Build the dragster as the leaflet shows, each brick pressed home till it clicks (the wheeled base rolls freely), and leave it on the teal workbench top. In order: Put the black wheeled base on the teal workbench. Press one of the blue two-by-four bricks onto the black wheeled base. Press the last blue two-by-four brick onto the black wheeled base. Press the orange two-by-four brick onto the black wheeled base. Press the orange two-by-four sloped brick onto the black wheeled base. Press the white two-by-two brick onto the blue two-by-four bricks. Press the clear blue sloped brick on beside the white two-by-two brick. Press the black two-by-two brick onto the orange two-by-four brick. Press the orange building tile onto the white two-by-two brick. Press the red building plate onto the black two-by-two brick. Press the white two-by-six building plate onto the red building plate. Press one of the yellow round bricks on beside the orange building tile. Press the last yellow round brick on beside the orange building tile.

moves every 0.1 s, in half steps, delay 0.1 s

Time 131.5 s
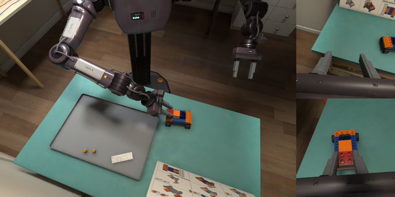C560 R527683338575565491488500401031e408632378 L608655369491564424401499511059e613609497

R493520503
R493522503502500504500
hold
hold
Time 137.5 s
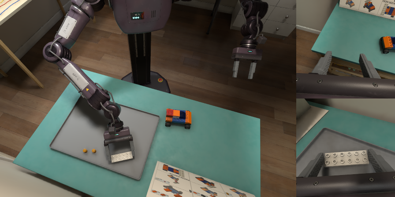C560 R470694287517560422402499478095e395636387 L608655369491564424401499511059e613609497

R525438524500484500500
R541450536500474500500
R555472547501466498500
R558484550500464500500
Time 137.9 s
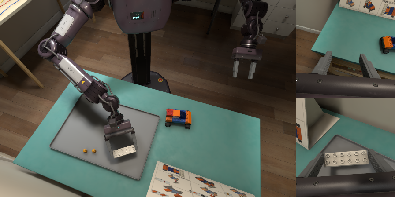C560 R477683293529560425407499464095e392632388 L608655369491564424401499511059e613609497

R560488551500462500500
R559490552500462500500
R559488552500464500500
R558488554501464498500
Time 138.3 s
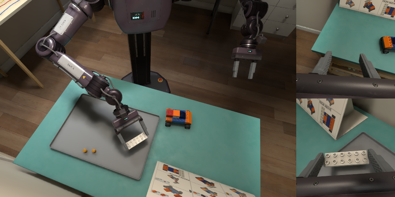C560 R489681303546560435419499442095e391631388 L608655369491564424401499511059e613609497

R558490554501462498500
R558490554500462500500
R557488556500464500500
R555488555500464500500
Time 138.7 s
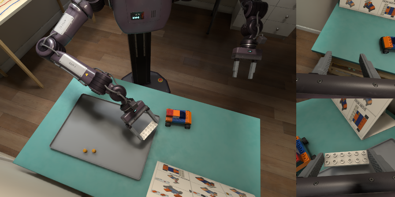C560 R504679316564560453441499419095e393631386 L608655369491564424401499511059e613609497

R555488555500464500500
R555488555500464500500
R555490555500464500500
R552494555501464498500
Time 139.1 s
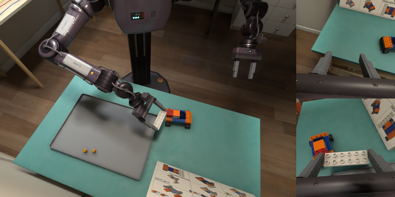C560 R515677327574560469462499407095e397630383 L608655369491564424401499511059e613609497

R547496549501466498500
R534504536500476500500
R520512525500486500500
R508512513500492500500
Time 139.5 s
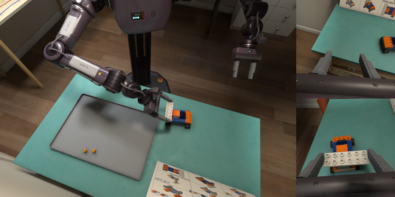C560 R526677337579560489487500401095e405631379 L608655369491564424401499511059e613609497

R500506504
hold
hold
hold
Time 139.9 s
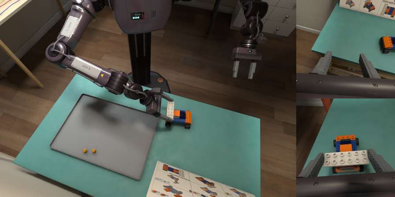C560 R527679338579560491489500401095e405631379 L608655369491564424401499511059e613609497

R497504501
R497510501
R499510502498500499500
R499508502
R496508502
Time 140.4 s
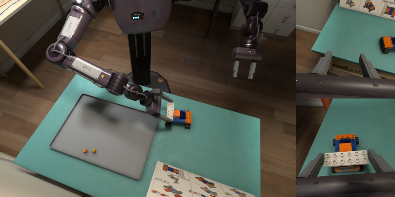C560 R527681338580560491489499401095e405632380 L608655369491564424401499511059e613609497

R496506502
R496512502501500503500
R495516504
R493520503502500504500
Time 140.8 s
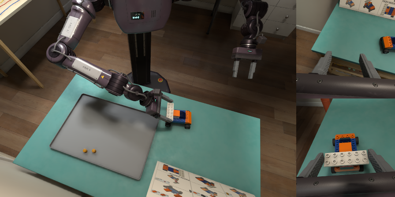C560 R527681338580559490489499401095e405632380 L608655369491564424401499511059e613609497

R492524505
R494520506501500506500
hold
R495520504
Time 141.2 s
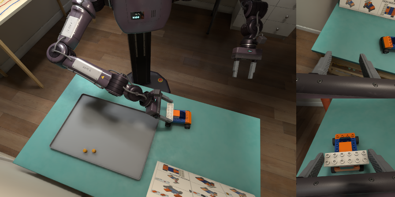C560 R527682338580560491489499401095e405632380 L608655369491564424401499511059e613609497

hold
hold
hold
R495510504501500503500
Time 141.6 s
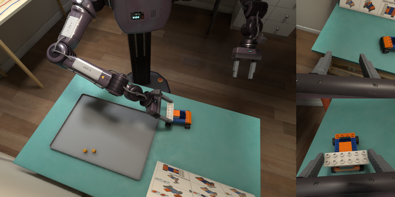C560 R527682338580560491489499401095e405632380 L608655369491564424401499511059e613609497

R496500502500500500510
R499498502500500500509
hold
hold
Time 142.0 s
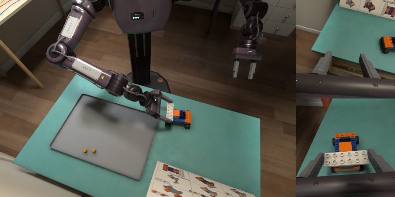C560 R527682338580560491489499401095e405632380 L608655369491564424401499511059e613609497

hold
hold
R497496501
R497484501
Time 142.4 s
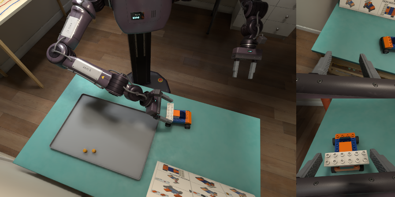C560 R527682338580560491489499401104e405632380 L608655369491564424401499511059e613609497

R493472500500502500500
R472470489501508506500
R445474474502514511460
R424488463503518514460
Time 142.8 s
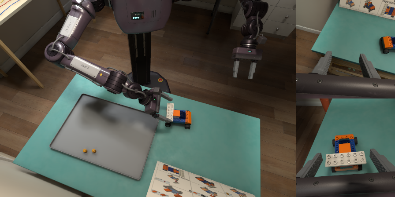C560 R523676336577562488485499401104e401628380 L608655369491564424401499511059e613609497

R410502456503522514460
R406506454505522515500
R406510454505522518500
R406512454505524518460
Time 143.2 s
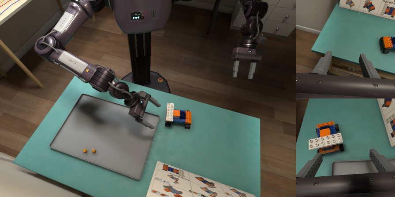C560 R503677326567571478469500405090e394624383 L608655369491564424401499511059e613609497

R407510456506524516460
R407510456507524514460
R405510455509524515500
R404508457509524515500
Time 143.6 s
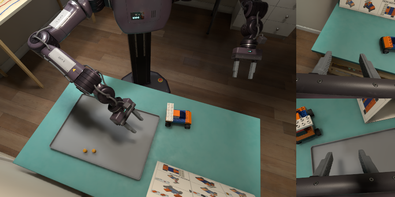C560 R483680315553580471452500412041e390620385 L608655369491564424401499511059e613609497

R406508458509522515500
R407510459510522514500e503480492
R407510459510524514500
R406508458510524514500
